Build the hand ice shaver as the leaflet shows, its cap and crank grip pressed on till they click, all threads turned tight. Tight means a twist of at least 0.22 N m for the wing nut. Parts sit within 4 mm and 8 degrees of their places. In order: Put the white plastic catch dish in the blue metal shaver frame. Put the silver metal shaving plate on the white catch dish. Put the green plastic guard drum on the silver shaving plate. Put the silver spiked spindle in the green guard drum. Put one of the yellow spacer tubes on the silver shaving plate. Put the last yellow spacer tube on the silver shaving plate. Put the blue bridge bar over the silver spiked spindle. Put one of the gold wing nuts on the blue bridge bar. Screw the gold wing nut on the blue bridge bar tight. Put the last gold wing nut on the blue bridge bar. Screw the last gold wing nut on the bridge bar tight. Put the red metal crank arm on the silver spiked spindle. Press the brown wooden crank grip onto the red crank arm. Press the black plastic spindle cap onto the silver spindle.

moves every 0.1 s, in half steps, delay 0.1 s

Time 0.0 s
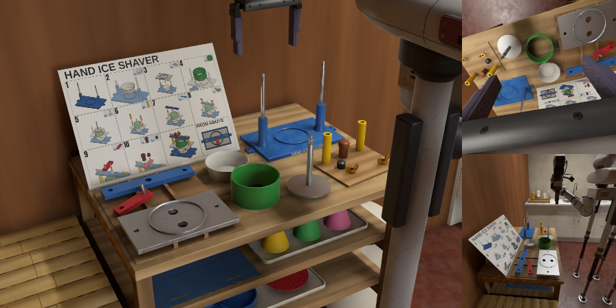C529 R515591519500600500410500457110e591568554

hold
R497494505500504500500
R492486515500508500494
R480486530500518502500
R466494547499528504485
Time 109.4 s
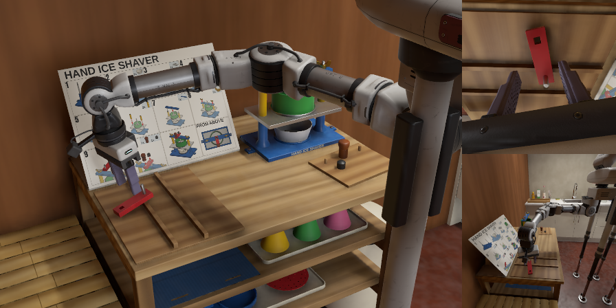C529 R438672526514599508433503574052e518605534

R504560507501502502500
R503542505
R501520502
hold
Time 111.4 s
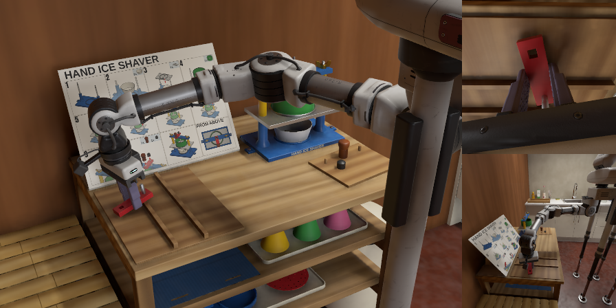C529 R439682527513599509434502575027e519611536

R518416512500514502500
R538402530500522502500
R561404546498532501500
R576412559497540503500
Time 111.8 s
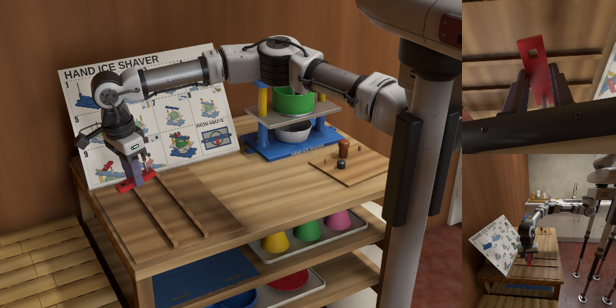C529 R443667530512599507441501581027e524602540

R585422566499544504500
R590430569500548502500
R592438570499552504500
R594444572499554504500
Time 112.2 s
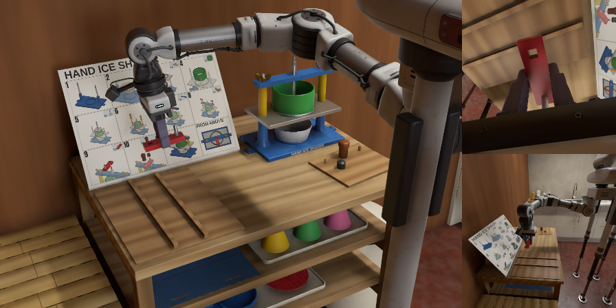C529 R460650543511599503469501595027e543592552

R597448575499556504500
R597450575499558504500
R597454577501558504500
R599458577501558504500
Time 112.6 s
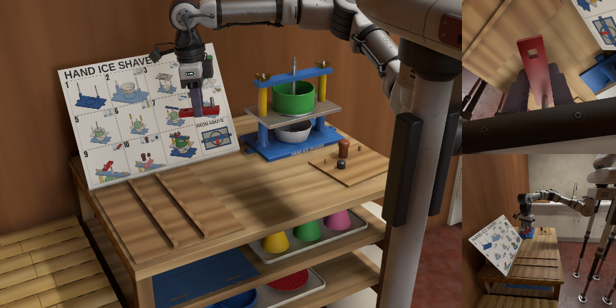C529 R481639559508600498509501600027e566584559

R601460578503558505500
R601462578503556503500
R600464580503554503500
R600468580503552503500
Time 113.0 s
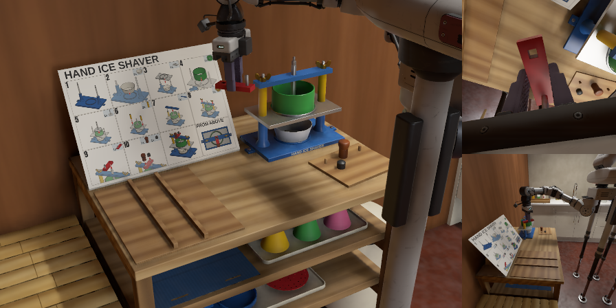C529 R502630575503600498549500587027e588579559

R600472580503548503500e578502490
R602476580504544501500e571518495
R603480578502540500500
R594484572502532500500
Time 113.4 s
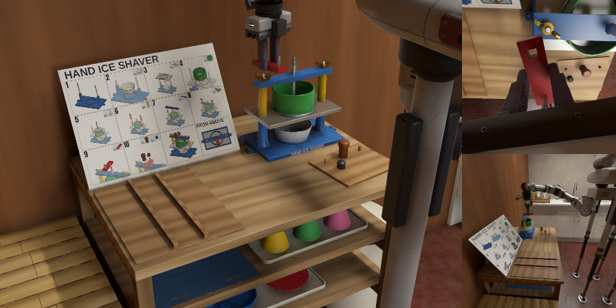C529 R523624591500600499577500564027e605579557

R580490560502524500500
R555502544502516500500
R531508526
R514506512
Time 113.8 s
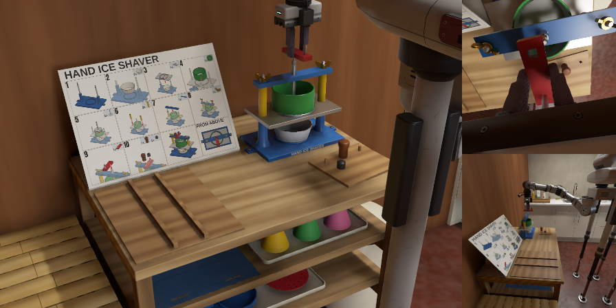C529 R540622604499600500587500548027e614579555

R503502503500502498500
R500500500
R498500500500500500500
hold
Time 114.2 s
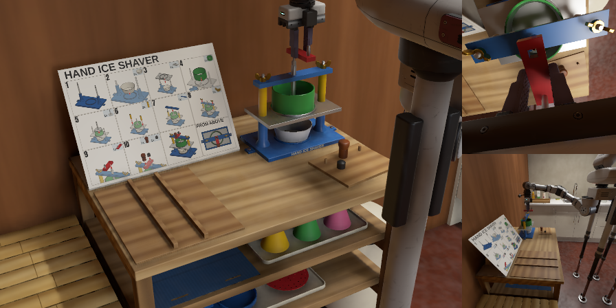C529 R541623606500600501588499547027e614579555

R500504498
R502506499
R502510499500502500500
R500510498
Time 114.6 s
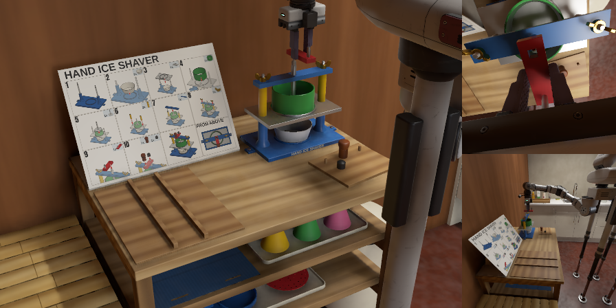C529 R542624605500600501588500547027e615580555

R500512500
R500512500
R500512500
R500510500
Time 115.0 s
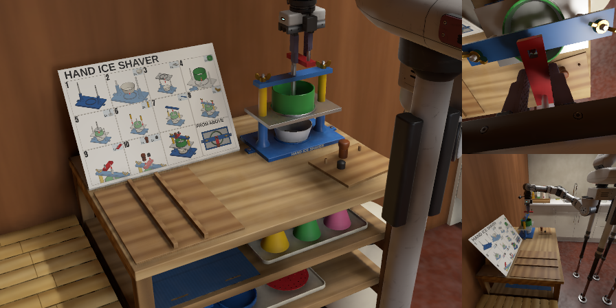C529 R542627605500600501588500547027e615581555

R500510500
R500512500
R500512500
R500510500
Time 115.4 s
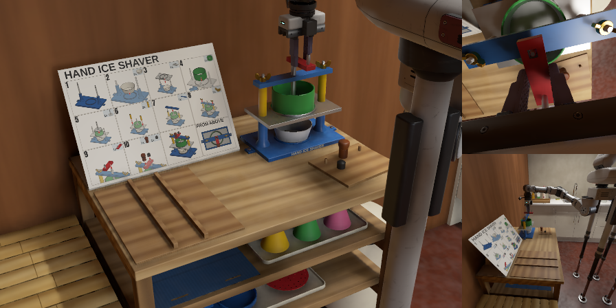C529 R542629605500600501588500547027e616582555

R500510500
R500508500
R500506500
hold
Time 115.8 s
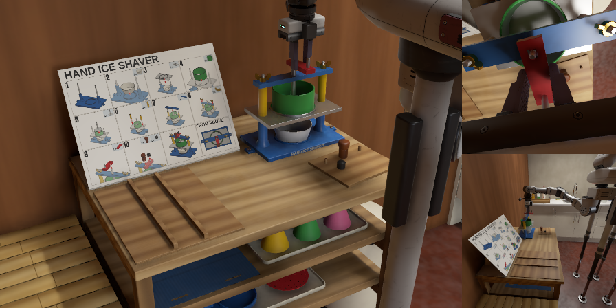C529 R541631605500600501588500547027e616583555

hold
R500502500500500500517
hold
hold
hold
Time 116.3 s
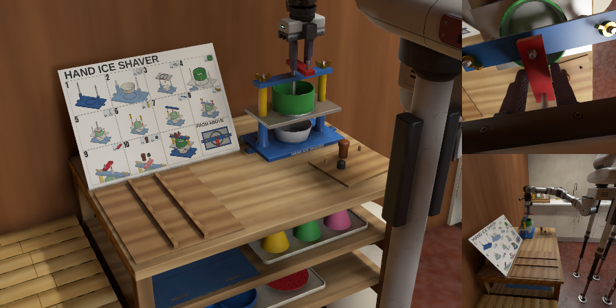C529 R542631605500600501588500547038e616583555

hold
hold
R500494500
R500482500
R503468497
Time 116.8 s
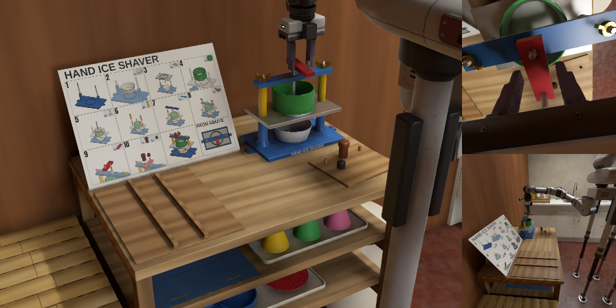C529 R542631605500600501588500547044e616583555

R506456491500498500500
R516452477500490500500
R532456454500480500500
R549478434500468500500
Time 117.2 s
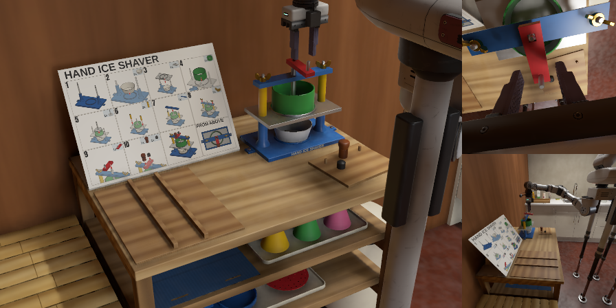C529 R544622602500600501586500551044e617579553

R564510423500454502500
R568544424498444500506
R568572432498436500500
R563590443498432500500
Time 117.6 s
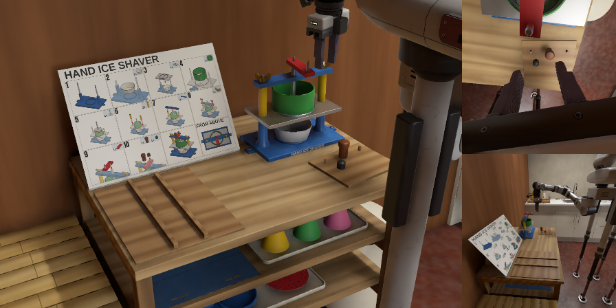C529 R557626586500600501564499577044e633581545

R556602454498432500500
R549608467498434500500
R542616481500438498500
R527610500500446500500
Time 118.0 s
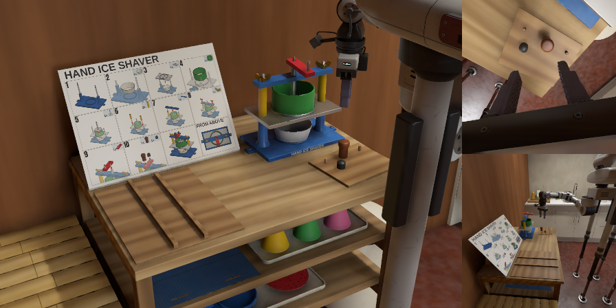C529 R568648578499600500520500598050e648595539

R510594519500458500500
R497568528500474498500e490546516
R492540527500486498500e483526519
R491518519500492500500
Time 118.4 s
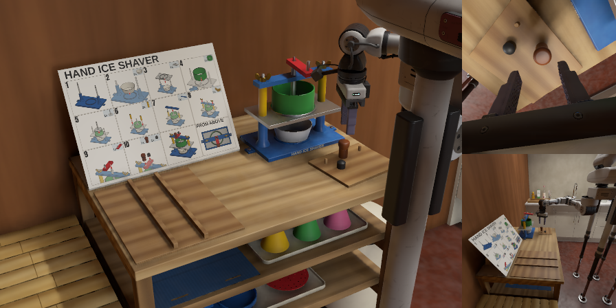C529 R570665581500600500494500600050e650608539

R496504509
hold
hold
hold
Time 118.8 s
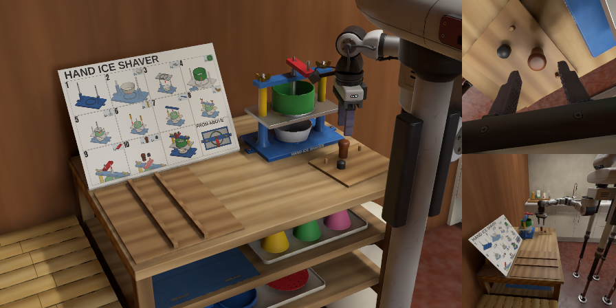C529 R569666583500600500491500600050e649609541

R500514498
R501530496500502500500
R501546496
R499552498
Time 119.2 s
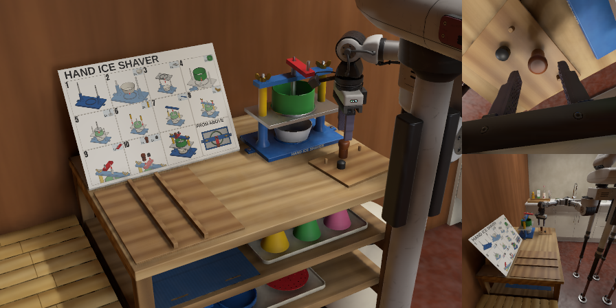C529 R569670583500600500492500600050e649610541

R499548498
R500536498
R500520500
hold
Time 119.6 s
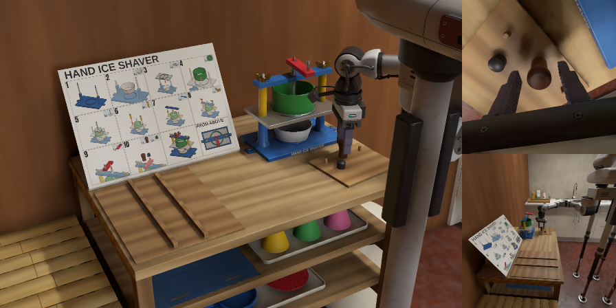C529 R569680582500600500492500600050e649615541

hold
R500498500500500498460
R500498500500500498460
R500500500500500500460
